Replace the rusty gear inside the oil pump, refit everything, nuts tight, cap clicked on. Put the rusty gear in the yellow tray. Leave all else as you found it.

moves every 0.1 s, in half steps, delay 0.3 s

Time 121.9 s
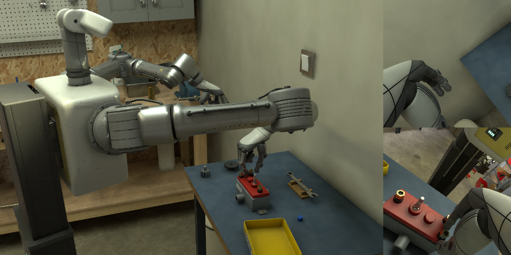C521 R546647532501600500401501485010t515532634i517569635m507546579r489543571e557569461 L517622606500600500404500473067t512491634i526408636m506407636r489456571e418578649

R497498497506614500500t500504500
R496496499506578500500i500496500
R496496499504534501500t500503500i500496500
Rt500503500i500496500
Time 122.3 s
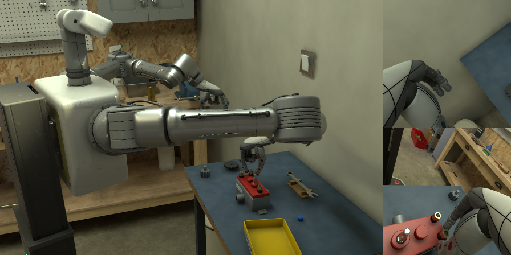C521 R546647532500600498430501571008t516533634i517568635m507547580r489543571e554565436 L517621606500600500404500473067t512491634i526408636m506407636r489456571e418577649

R497498500501500498500t501503500i501495500
Rt500501501i500501500
R497498497t500504499i501494498m500500499r500500499
R498500499500496500500t501511496i502488495m500500497r500500497
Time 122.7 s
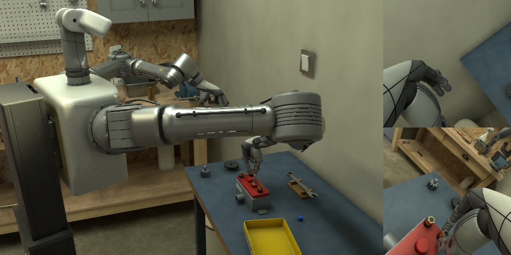C521 R546647532499600500450499586003t516537634i517564636m507547580r489543571e553563433 L517622606500600500404500473067t512491634i526408636m506407636r489456571e419578649

R498500499500462500500t501516494i503482493m500500496
R498500499498418499500t501515495r500500497
R498498499498390499500t501515495i503483494m500500497r500500497e521532586
R497498500500384500500t501514495m500500497r500500497
